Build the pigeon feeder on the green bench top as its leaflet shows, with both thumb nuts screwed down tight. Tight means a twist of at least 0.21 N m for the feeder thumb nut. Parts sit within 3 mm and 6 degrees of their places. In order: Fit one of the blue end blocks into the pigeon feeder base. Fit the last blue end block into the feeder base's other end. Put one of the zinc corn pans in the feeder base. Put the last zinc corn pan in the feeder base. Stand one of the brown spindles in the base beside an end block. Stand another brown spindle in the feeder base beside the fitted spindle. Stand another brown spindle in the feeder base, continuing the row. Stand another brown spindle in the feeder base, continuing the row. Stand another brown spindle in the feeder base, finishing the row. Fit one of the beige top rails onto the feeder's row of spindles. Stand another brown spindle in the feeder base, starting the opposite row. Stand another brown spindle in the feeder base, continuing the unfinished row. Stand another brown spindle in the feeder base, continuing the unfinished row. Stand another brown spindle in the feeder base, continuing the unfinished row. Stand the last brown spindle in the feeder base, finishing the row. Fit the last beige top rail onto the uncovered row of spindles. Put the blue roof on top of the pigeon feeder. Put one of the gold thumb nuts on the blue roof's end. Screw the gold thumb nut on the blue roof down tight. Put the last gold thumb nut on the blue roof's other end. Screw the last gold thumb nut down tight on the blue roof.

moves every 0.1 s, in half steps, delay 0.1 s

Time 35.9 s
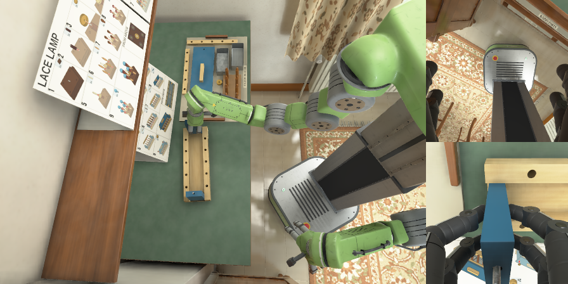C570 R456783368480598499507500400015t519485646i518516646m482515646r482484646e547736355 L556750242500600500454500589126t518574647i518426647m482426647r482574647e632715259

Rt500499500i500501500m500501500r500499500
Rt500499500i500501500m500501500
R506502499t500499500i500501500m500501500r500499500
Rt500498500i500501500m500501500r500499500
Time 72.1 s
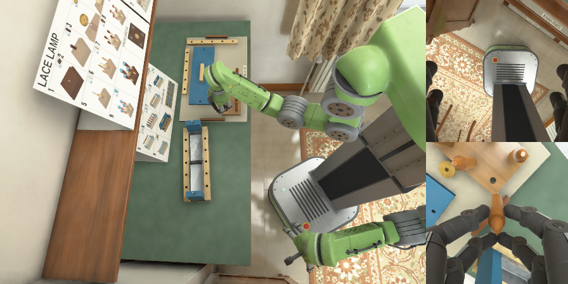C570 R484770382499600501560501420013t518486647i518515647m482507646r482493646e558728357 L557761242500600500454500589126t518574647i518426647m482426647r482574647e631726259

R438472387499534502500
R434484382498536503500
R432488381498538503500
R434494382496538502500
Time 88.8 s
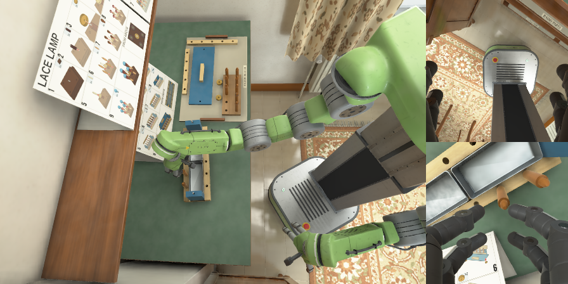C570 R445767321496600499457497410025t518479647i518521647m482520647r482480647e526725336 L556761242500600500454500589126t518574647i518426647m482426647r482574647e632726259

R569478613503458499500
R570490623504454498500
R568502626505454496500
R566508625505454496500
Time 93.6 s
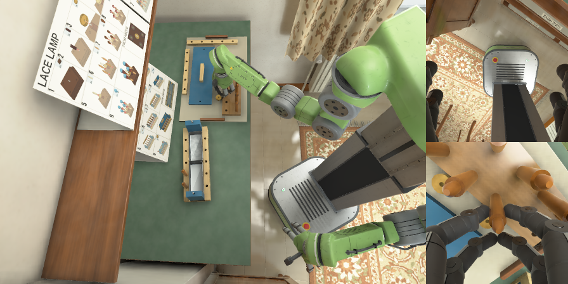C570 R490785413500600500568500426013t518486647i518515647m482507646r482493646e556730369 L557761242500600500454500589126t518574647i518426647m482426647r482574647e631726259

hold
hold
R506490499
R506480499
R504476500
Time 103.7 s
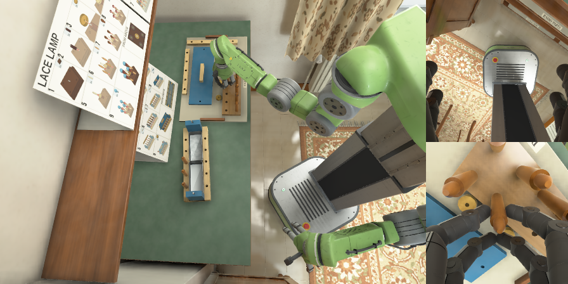C570 R491785424499600500567500426014t518487647i518517646m482506647r482492647e553728375 L557761242500600500454500589126t518574647i518426647m482426647r482574647e631726259

Rt500500499
hold
hold
R503492499
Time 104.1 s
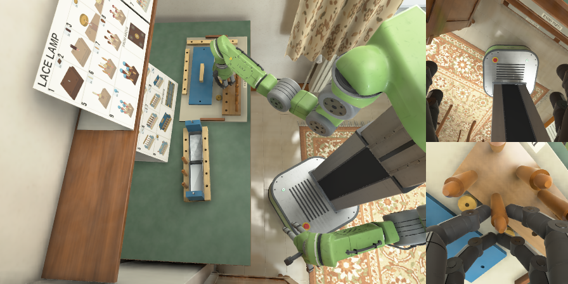C570 R491785424499600500567500426014t518487646i518517647m482506647r482492647e553728375 L557761242500600500454500589126t518574647i518426647m482426647r482574647e631726259

R503482499t500501500
R504476500
R506476499
R503468495
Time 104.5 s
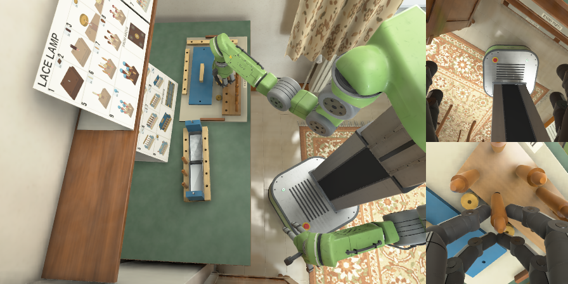C570 R491782424499600500567500426014t518487646i518517646m482506647r482492647e553726375 L557761242500600500454500589126t518574647i518426647m482426647r482574647e631726259

R497454489500504500500
R487438468498516499500
R474426444497526498500
R460426419494538499500
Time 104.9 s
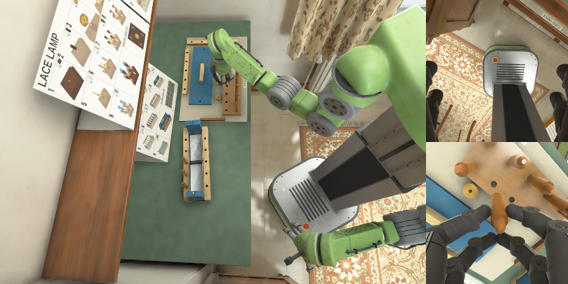C570 R488771420499600500561500421014t518487646i518517646m482506647r482492647e552723374 L557761242500600500454500589126t518574647i518426647m482426647r482574647e631726259

R451434404494546499500
R447446395494550499500
R445452391494552499500e447468465 Le466504493
R444458388492554498500
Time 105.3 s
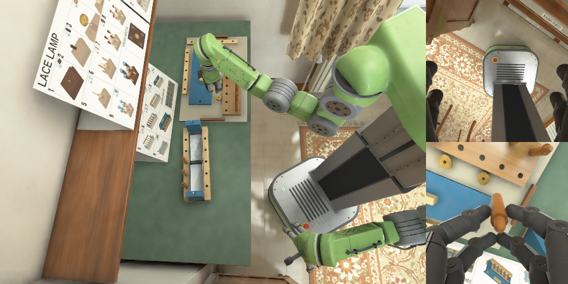C570 R476757398499600496529497404014t518487646i518517646m482506647r482492647e546716367 L557761242500600500454500589126t518574647i518426647m482426647r482574647e631726259

R443462387492556498500
R443472387492556498500
R440482388493558500500
R439504390496558500500
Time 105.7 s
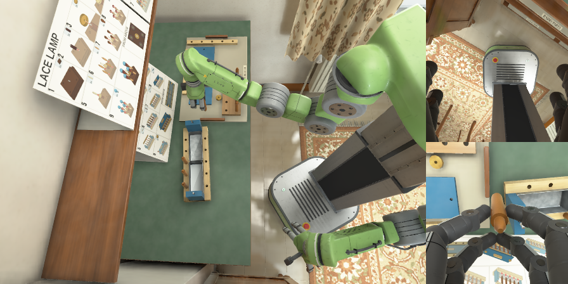C570 R464752378499600493494493400014t518487646i518517646m482506647r482492647e540713363 L557761242500600500454500589126t518574647i518426647m482426647r482574647e631726259

R438526394499558502500
R441552405502556501500
R445572417505554503500
R456582431507548500500
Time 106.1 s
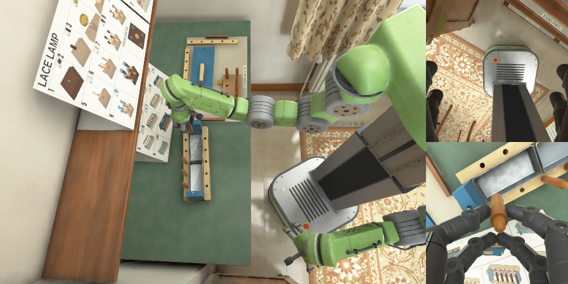C570 R450759357497600494455493411014t518487646i518517646m482506647r482492647e530720355 L557761242500600500454500589126t518574647i518426647m482426647r482574647e631726259

R466580444507540497500
R482564461505530496500
R494544475504518498500
R504522490503508499500
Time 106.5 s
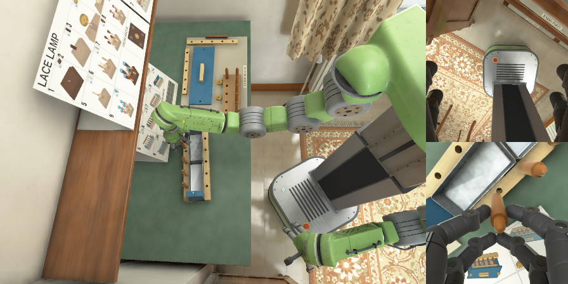C570 R442774347500600499434499425014t518487646i518517646m482506647r482492647e523726348 L556761242500600500454500589126t518574647i518426647m482426647r482574647e632726259

hold
hold
hold
hold
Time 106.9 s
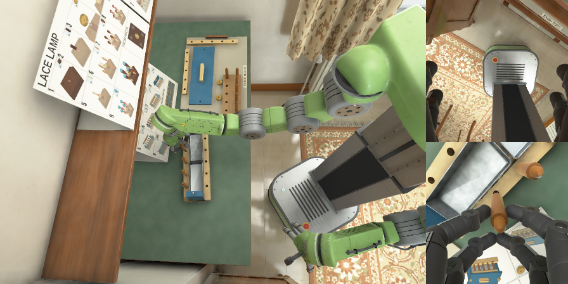C570 R442776346500600500432500427014t518487646i518517646m482506647r482492647e522727347 L557761242500600500454500589126t518574647i518426647m482426647r482574647e632726259

hold
R508498502
hold
R508496502
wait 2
R509498501
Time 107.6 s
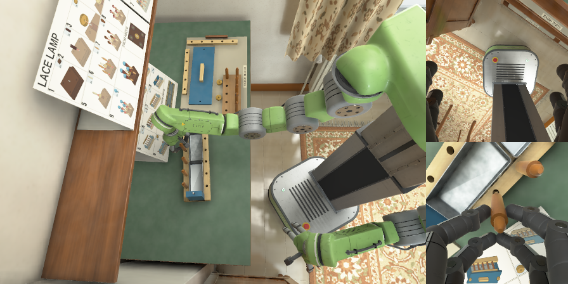C570 R442776346500600500432500427014t518487646i518517646m482506647r482492647e522726347 L557761242500600500454500589126t518574647i518426647m482426647r482574647e632726259

R511500502e475494491 L506506501
R513508501499500502500e481502493
R515514502498500503500e484502492
R511516502e483490494
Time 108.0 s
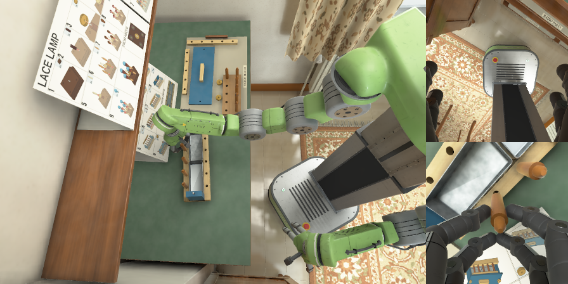C570 R442777346499600499432499427014t518487646i518517646m482506647r482492647e523729347 L556761242500600500454500589126t518574647i518426647m482426647r482574647e632727259

R511520502e477486491
R509522501
R509520501
hold
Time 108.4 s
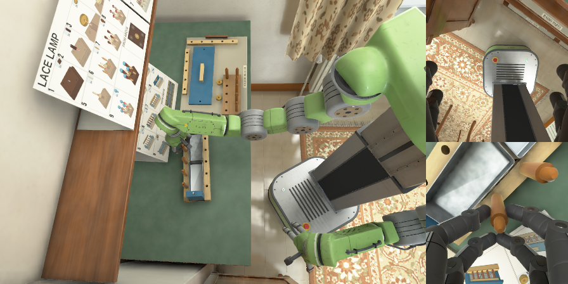C570 R443781347498600499432498427014t518487646i518517646m482506647r482492647e524731348 L557761242500600500454500589126t518574647i518426647m482426647r482574647e632726259

hold
hold
hold
Rm500499500r500501500
Rt500501500i500499500m500499500r500501500
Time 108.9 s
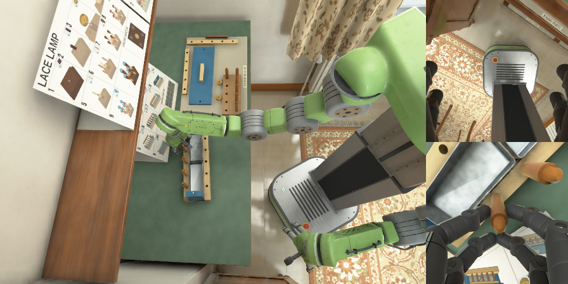C570 R443782347498600499432498427014t518487647i518517647m482506647r482492647e524731348 L557761242500600500454500589126t518574647i518426647m482426647r482574647e632726259

Rt500499500i500501500m500501500r500499500
Rt500498500i500502500m500502500r500498500
Rt500497500i500503500m500503500r500497500
Rt500496500i500505500m500506500r500494500
Rt500494500i500506500m500513500r500490500
Rt500496500i500503500
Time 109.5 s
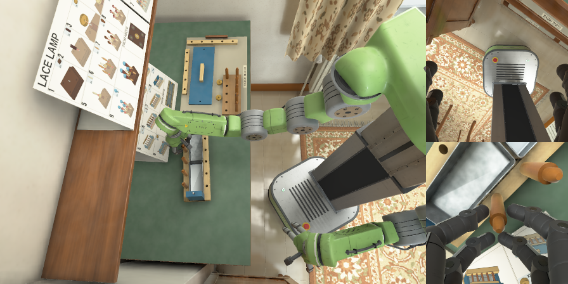C570 R442782347498600499432498427020t518484647i518520647m482509647r482489647e524731348 L557761242500600500454500589126t518574647i518426647m482426647r482574647e632726259

Rt500498500i500501500
Ri500497500
R509488501
R509468501
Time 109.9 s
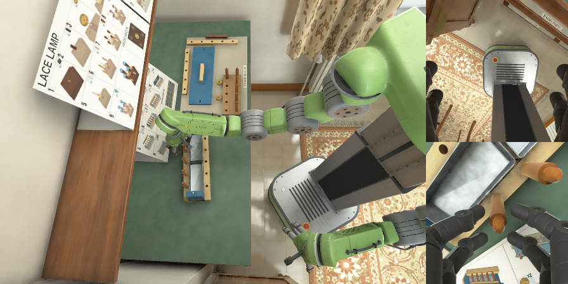C570 R442782347498600499432498427027t518480647i518522647m482520647r482481647e524731348 L557761242500600500454500589126t518574647i518426647m482426647r482574647e632726259

R509450501m500500499
R511440502
R519434514501498503500t500499500i500501500m500501500r500499500
R530430535501496506500m500501500
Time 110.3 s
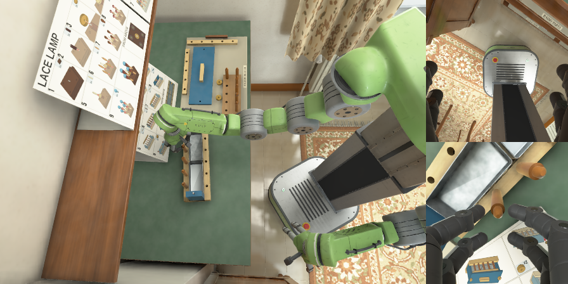C570 R443774346498600499432498426024t518480647i518520647m482520646r482480647e524729348 L557761242500600500454500589126t518574647i518426647m482426647r482574647e632726259

R546436563501492506500
R558448592502488504500 L506502501
R566466611503486499500
R568482619502484497500
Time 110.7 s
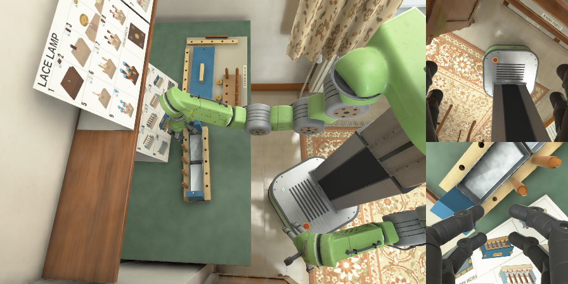C570 R449761358493600499436495423026t518479647i518521647m482521647r482480647e529728352 L557761242500600500454500589126t518574647i518426647m482426647r482574647e631726259

R568492622503484495500
R567500624503484495500
R565504623501484494500
R567508624501484494500
